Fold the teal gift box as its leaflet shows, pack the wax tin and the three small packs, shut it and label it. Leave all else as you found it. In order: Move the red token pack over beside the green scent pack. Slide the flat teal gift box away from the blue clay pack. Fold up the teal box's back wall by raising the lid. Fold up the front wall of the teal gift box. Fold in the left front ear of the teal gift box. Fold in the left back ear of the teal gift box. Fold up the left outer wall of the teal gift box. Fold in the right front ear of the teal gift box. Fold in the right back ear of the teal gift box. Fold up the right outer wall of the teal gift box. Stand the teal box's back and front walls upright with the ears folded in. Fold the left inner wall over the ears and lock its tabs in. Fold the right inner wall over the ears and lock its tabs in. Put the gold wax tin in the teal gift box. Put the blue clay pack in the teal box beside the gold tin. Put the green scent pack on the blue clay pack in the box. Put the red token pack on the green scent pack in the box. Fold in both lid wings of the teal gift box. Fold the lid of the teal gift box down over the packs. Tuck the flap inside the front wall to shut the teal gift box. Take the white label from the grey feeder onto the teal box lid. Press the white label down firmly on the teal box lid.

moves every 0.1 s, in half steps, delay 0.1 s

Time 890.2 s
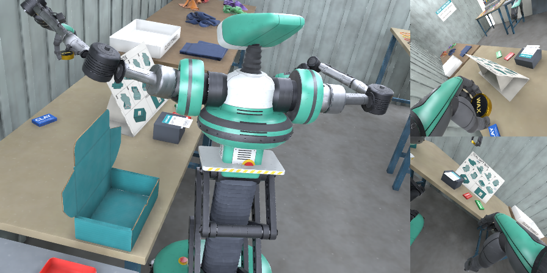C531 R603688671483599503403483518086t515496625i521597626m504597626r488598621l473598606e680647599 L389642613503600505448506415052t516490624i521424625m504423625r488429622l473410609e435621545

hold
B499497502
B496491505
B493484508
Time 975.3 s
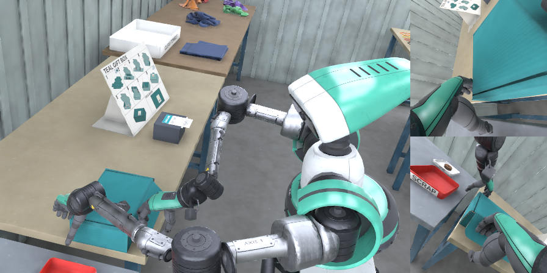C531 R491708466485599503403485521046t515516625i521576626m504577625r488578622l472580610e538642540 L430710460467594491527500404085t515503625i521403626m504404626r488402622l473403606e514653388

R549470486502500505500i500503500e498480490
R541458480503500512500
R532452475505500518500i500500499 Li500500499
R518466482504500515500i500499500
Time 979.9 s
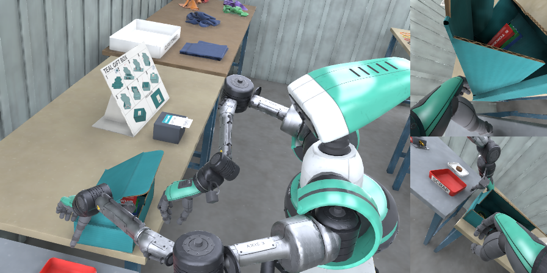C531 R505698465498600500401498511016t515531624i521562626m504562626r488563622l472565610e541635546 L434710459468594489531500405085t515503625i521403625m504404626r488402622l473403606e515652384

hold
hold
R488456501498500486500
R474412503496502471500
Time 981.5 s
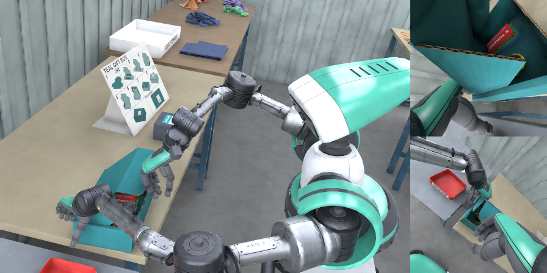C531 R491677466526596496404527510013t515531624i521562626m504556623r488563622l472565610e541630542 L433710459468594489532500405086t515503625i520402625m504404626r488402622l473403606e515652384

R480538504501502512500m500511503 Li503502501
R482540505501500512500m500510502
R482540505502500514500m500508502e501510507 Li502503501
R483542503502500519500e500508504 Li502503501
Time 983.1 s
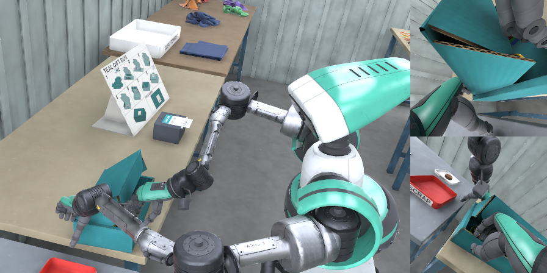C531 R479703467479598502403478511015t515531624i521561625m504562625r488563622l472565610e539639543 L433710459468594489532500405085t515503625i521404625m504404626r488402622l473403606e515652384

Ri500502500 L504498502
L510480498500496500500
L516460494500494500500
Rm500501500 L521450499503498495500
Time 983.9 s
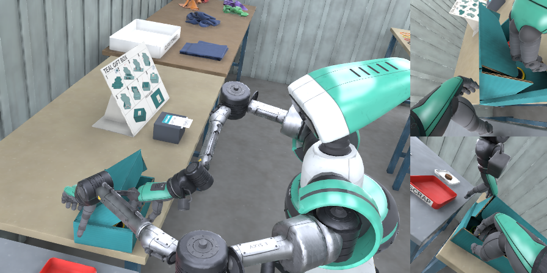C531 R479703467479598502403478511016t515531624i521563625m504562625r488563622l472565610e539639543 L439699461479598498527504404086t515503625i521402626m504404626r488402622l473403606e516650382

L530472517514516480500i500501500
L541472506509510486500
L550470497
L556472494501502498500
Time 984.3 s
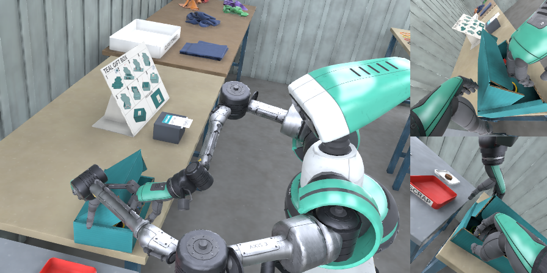C531 R479703467479598502403479511016t515531624i521562625m504562625r488563622l472565610e539639543 L447693463488599506521509403086t515503625i519401625m504404626r488402622l473403606e517649380

L554482495500502496500i503503500
R502502501501500503500 L539500497
R504498502502500510500m500502501 L525514499500502496500i504504501
R508498502505500518500 L515520496500502496500i504504501
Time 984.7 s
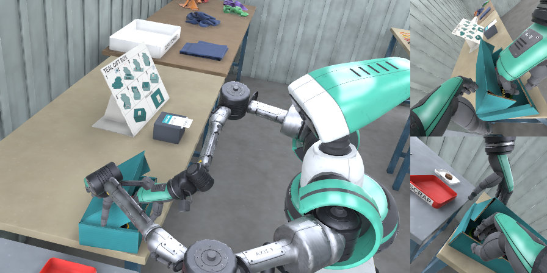C531 R480704467476597502404476511015t515531624i521562625m504561625r488563622l472565610e539640543 L455691462490599507521509403086t515503625i519401625m504404626r488402622l473403606e520648374

R511496501504500524500m500503501 L512520497498502495500i504505501
R512496499504500529500 L512520499i505506501
R512498499504500529500m500504501 L511520501497502496500
R513498500504500529500 L509522500498502495500i505507502e500500500
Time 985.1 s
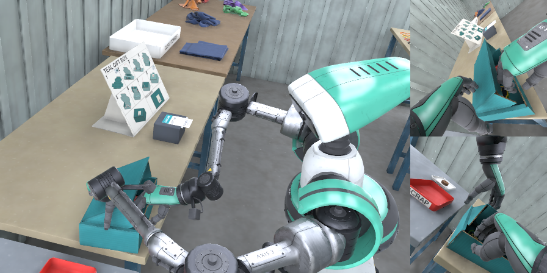C531 R481704467461592505409461510015t515531624i521562625m504561625r488563622l472565610e539641542 L456693462491599508521510403086t515503625i519400624m504404626r488402622l473403606e520649373

R518496500502500528500 L510524498i505508502
R528488498502500528500m500504501e494498484 L510526498i506508502
R539480497503500526500m500505501 L512528499495504496500i505509502
R547478494503500526500 L510528498496504494500i504508502
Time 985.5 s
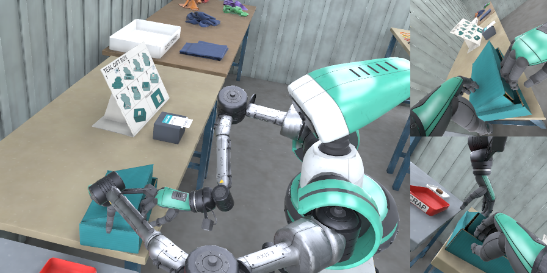C531 R487702467442581506419442509016t515531624i521562625m504562626r488563622l472565610e538642539 L458697462494599509521510403085t515503625i523403625m504404626r488402622l473403606e520650372

R549480495504500524500m500503500e494516488 L508530497498502495500i502507501
R549486495504500520500m500498499e497532492 L504532497500502496500
R545488495503500517500m500497499e499538497 L504534497498502495500
R529492496501500512500e500526496 L501524498i500504501
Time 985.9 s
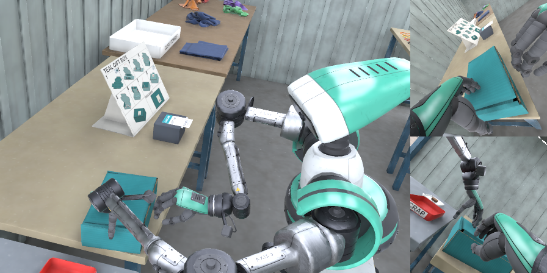C531 R496698466431572508429430508016t515531624i521562625m504564625r488563622l472565610e537647538 L459702462498600509520510402083t515503625i524408626m504403625r488402622l473403606e520652373

Li499500500
Li499496500
Li498495499
Li498495499m501500501
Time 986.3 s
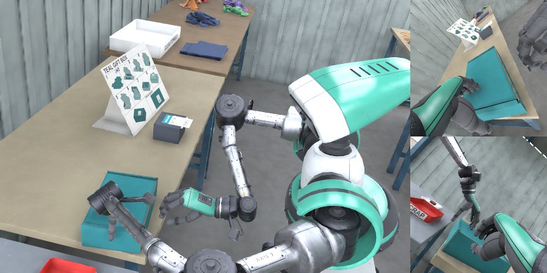C531 R498697466429570508430429508016t515531624i521562625m504563625r488563622l472565610e537648537 L459702461497600510520510402084t515503625i523406626m503403625r488402622l473403606e520652373

Li497497499
R502494501t500494500i500506500m500506500r500506500l501506500 L503500499t500496500i498503500m501506501r500505500l500501500
R506486501t500488500i500512500m500511500r500510500l501510500 L507476499
R509478500t500485500i500515500m500514500r500513500l500514500 L509452500i500504500m501505500r500505500l500502501
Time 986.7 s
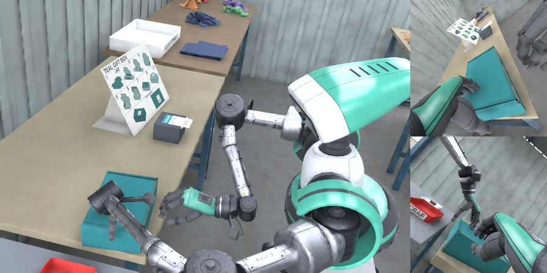C531 R498696466429570508430429508026t515526624i521567625m504568625r488568622l473570610e537648538 L460701461498600509520509402079t515500625i521406626m504407626r488406622l473404606e520652373

R513474500r500510500 L511436501i501500500m500499500r500503500l500503502
R512480499 L511450501t500493500i500503500m500501499
R507490499t500498500 L504474500t500499500i500501500m500502500
Lt500496500i500502500m500502500
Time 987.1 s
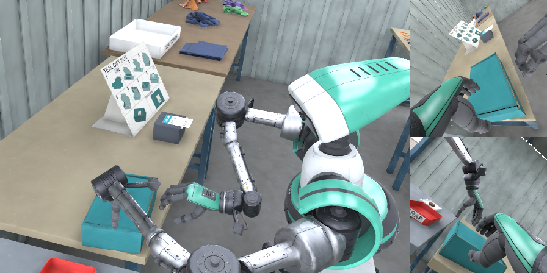C531 R500693466429570508430429508046t515516624i521578625m504577625r488578622l472579610e538647538 L462691461498600508520508402074t515496625i521408626m504408625r488409622l473406608e521649372

L498500499t500488500i500507500m500505500
Lt500499500i500500499m500501500
R500498500 Lt500504500i500499500m500499500 B499497497
B494490489
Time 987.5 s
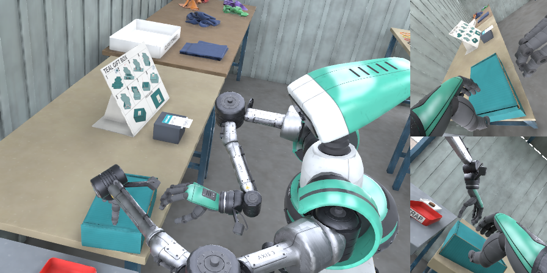C531 R500693466429570508430429508047t515516624i521578625m504577625r488578622l472580610e538647539 L462691462498600508519508402068t515493625i521410625m504411625r488409622l473407608e521648372

Li500499500 B488479478
B481469467
B477461458
B473457453
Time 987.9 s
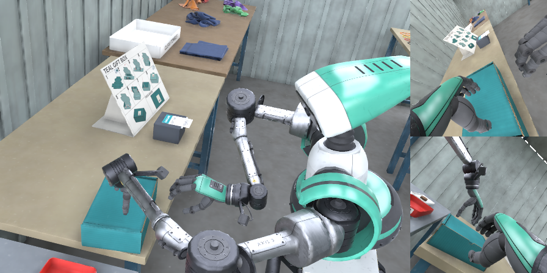C531 R510693485430570514431429514047t515516624i521578625m504577625r488578622l472580610e554647554 L471691484499600508511508401073t515497625i521410625m504409625r488409622l473407608e523648389

B473456452
L501500498 B474459455
B479465461
B484474470
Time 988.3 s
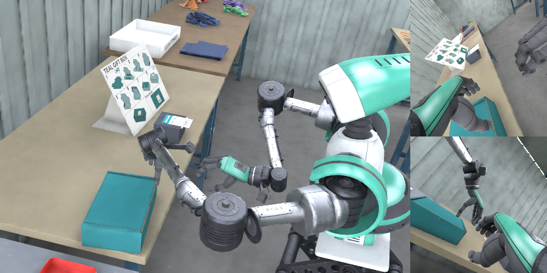C531 R528692512432570522434429522047t515516624i521578625m504577625r488578622l472580610e580647574 L490691516500600508498508400073t515497625i521409625m504409625r488409622l473407608e528648415

B490484482
hold
hold
hold
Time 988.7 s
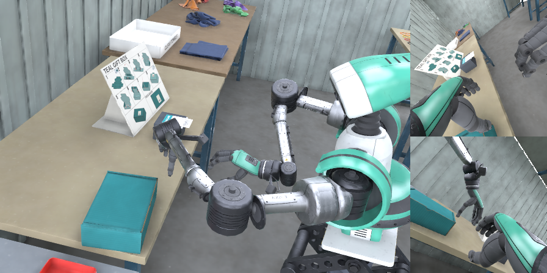C531 R533692517433570525434429524047t515516624i521578625m504577625r488578622l472580610e587647579 L495691522500600508495508400073t515497625i521409625m504409625r488409622l473407608e530648421

hold
hold
hold
hold
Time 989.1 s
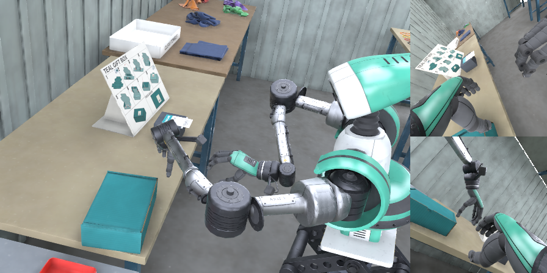C531 R533692517433570525434429524047t515516624i521578625m504577625r488578622l472580610e587647579 L495691522500600508495508400073t515497625i521409625m504409625r488409622l473407608e530648421

hold
R495504542501498503500 L486502460502498501500
R492508587501496503500e552476572 L471502422503496499500
R492510614501496503500e572468586 L463502398503494499500
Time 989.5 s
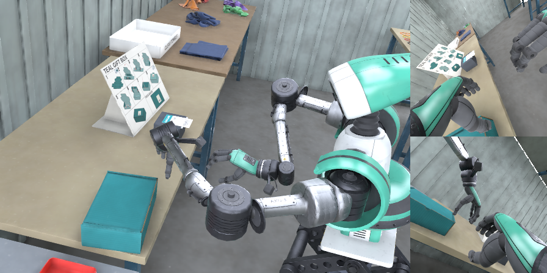C531 R532693522432569525435428523047t515516624i521578625m504577625r488578622l472580610e589646581 L493692517500600509496509400073t515497625i521409625m504409625r488409622l473407608e531649419

R493510612501494503500e581470581 L465502401503494499500
R491510611500494504500e588478575 L463502400502494501500
R490512608500494504500e597504571 L463504400502494501500
R490512608500496504500e609530568 L463502400503494499500
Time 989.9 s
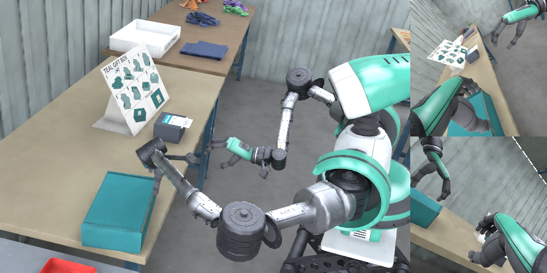C531 R530695545429567522436426520047t515516624i521578625m504577625r488578622l472580610e604640598 L486692497499599511500511401073t515497625i521409625m504409625r488409622l473407608e536650406

R491512611501496503500e622546561 L463504400503494499500
R491510611500494504500e620542546 L463504400503494499500
R491510611500494504500e604522532 L463502400502496501500
R490510608500494504500e580508518 L463504400503494499500
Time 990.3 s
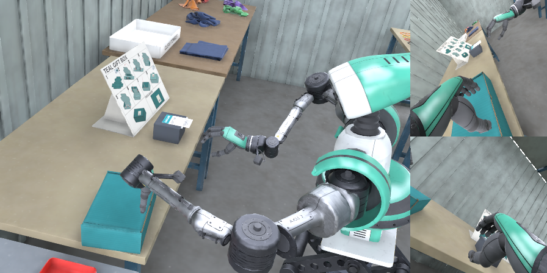C531 R528698567427565520437424518047t515516624i521578625m504577625r488578622l472580610e628647610 L478693477499599513505513401073t515497625i521409625m504409625r488409622l473407608e542650397

R487508609500496504500 L463504400503494499500
R489510610502496505500 L463504400503494499500
R491512611502496505500 L463504400502494501500
R490512608500494504500 L463504402502494501500
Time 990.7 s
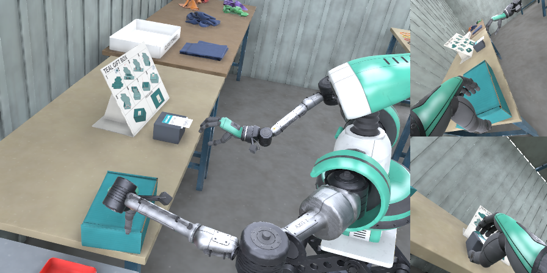C531 R526700590425563518439422514047t515516624i521578625m504577625r488578622l472580610e642649613 L471694457499599515508515402073t515497625i521409625m504409625r488409622l473407608e546650392

R490510608500494504500 L463502402502494501500
R489510610500496504500 L463504402503494499500
R490510604501496503500 L464504408e488496516
R495506566 L479502441500498500500
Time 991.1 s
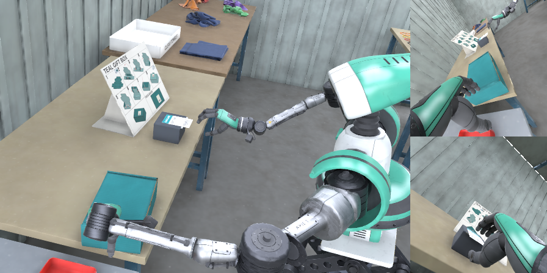C531 R523702612422561515440421512047t515516624i521578625m504577625r488578622l472580610e647650613 L464695436498598518513518402073t515497625i521409625m504409625r488409622l473407608e546651392

R499502526 L492498479
L501500498
L501500498
hold
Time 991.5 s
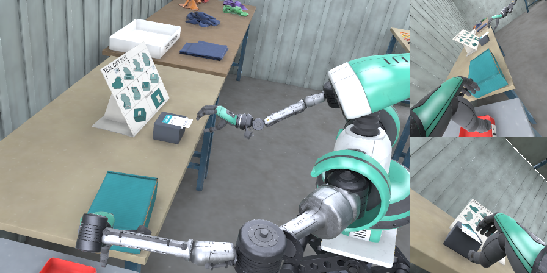C531 R523703618422561515440421511047t515516624i521578625m504577625r488578622l472580610e647651613 L462695431498598517513517402073t515497625i521409625m504409625r488409622l473407608e545650393

hold
hold
R501498498
R501496498
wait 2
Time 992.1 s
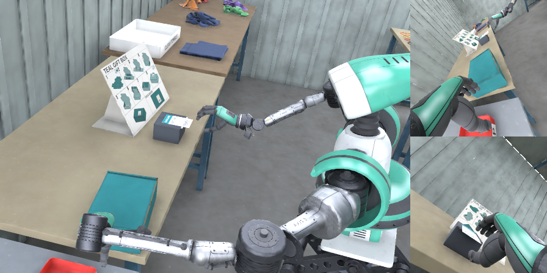C531 R523702617422561515440420511047t515516624i521578625m504577625r488578622l472580610e647651613 L462695431498598517513517402073t515497625i521409625m504409625r488409622l473407608e545650393

R500500500
hold
Lt505498500i500497500
Lt530482499i501485497m500491500r499496500l499500500
Lt552456487i503471490m500473498r498484498l497495498
Lt551432469i505456476m500449486r497469493l492483490
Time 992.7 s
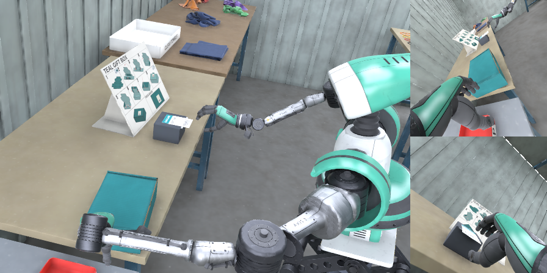C531 R523702617422561515440420511047t515516624i521578625m504577625r488578622l472580610e647651613 L462695431498598517513517402072t533489625i521400624m504404626r487407622l472407608e545650393

Lt520423455i505464477m500454482r496454479l490475483
Lt490438459i503478483m500471483r497464479l491476481
Lt482464476i501491491m500489491l494486487
Lt489486490m500493493r499493493l497493493
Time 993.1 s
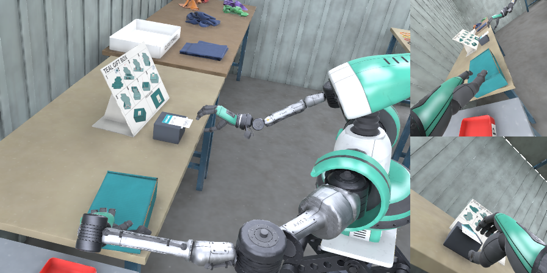C531 R523702617422561515440420511047t515516624i521578625m504577625r488578622l472580610e647651613 L462695431498598517513517402031t562401576i527358599m504352607r483358600l462381590e545650393

Lt495496498m500495495r499497497l499498497
R485502504t500506500i500495500m500494500r500494500l500496500 Lt496498500m500496496l499497496
R460508510t500512500i500489500m500489500r500489500l500491500
R440512514499500502500t500512500i500488500m500488500r500488500l500490500
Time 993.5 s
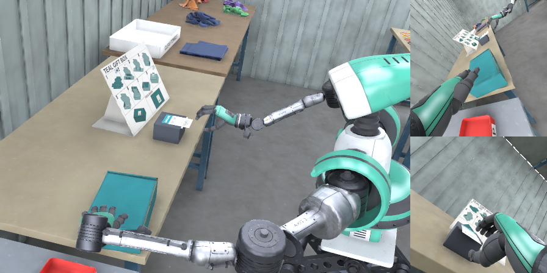C531 R519703618422561515441420511037t515520624i521573625m504572625r488573622l472576610e644652613 L462695431498598517513517402030t557396574i527357597m504347602r482355598l460377585e545650393

R438512513t500511500i500488500m500488500r500489500l500490499 Lt501501500
R446508512t500501500i500499500m500499500r500495500l500493499e443506490 Lt501501500
R455502510502502501500t500506498i500497499m500498499r500496500l500494500 Lt499500500
R468498507t500503500i500497500m500498500
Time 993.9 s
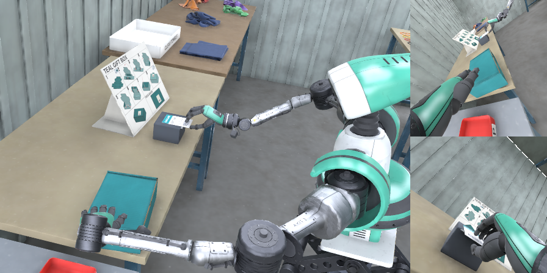C531 R509705621421560514441420511021t515529624i521565625m504564625r488563622l472566609e635653611 L462695431498598517513517402030t557397574i527357597m504346602r482355598l460377585e545650393

Rm500496500
Rt500502501
Rt500503499i500498499
Rt500501500i500499500
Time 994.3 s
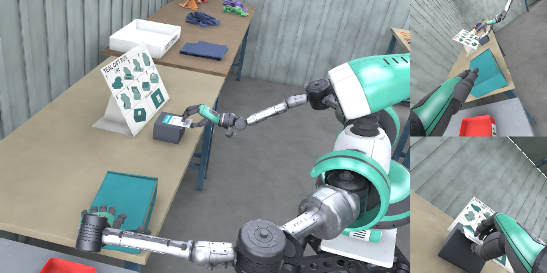C531 R506705621421560515441420511013t515533624i521561625m504561625r488561622l472563609e630654610 L462695431498598517513517402030t555396574i527357597m504346602r482355598l460377585e545650393

R500500500
hold
Rt501508499i500495499m500495498
Ri500495498
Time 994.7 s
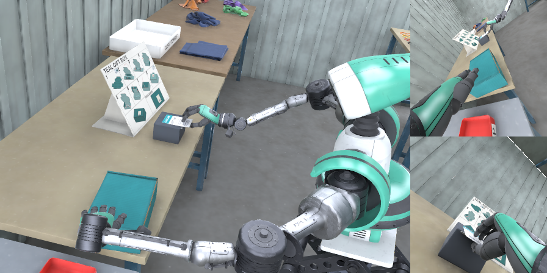C531 R506705621421560515441420511010t515535624i521559625m504560625r488561622l472563609e630654610 L462695431498598517513517402030t555396574i527357597m504346602r482355598l460377585e545650393

Rt501508498i500495498m500495497
Rt501510497i500495498m500495497
Rt501511496i500495498m500495497
Ri500495498
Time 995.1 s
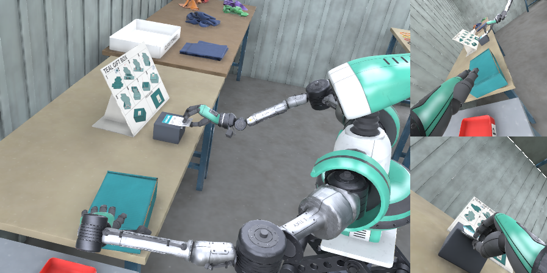C531 R506705621421560515441420511001t516540623i521555624m504556622r488561622l472563609e630654610 L462695431498598517513517402030t555396574i527357597m504346602r482355598l460377585e545650393

hold
Ri499495498
hold
Rt501508498
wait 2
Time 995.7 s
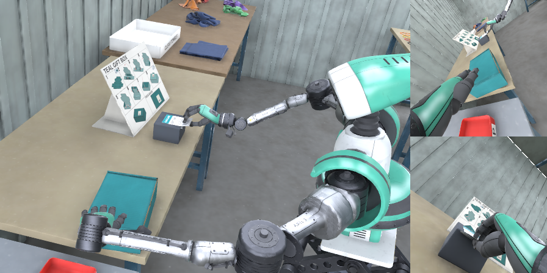C531 R506705621421560515441420511000t516541623i521555623m504555622r488561622l472563609e630654610 L462695431498598517513517402030t555396574i527357597m504346602r482355598l460377585e545650393

R507490499
R519478498
R531462495501500503500
R538452494501500507500i500495498
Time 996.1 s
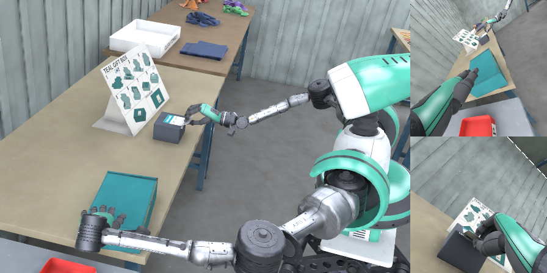C531 R509701621421559516442420511000t516542623i521554623m504553621r488561622l472563609e635652612 L462695431498598517513517402030t555396574i527357597m504346602r482355598l460377585e545650393

R539446488502498510500
R534442481501498512500m500497498
R520450463501498512500i500495498e530486503
R504462444500498509500e506488501
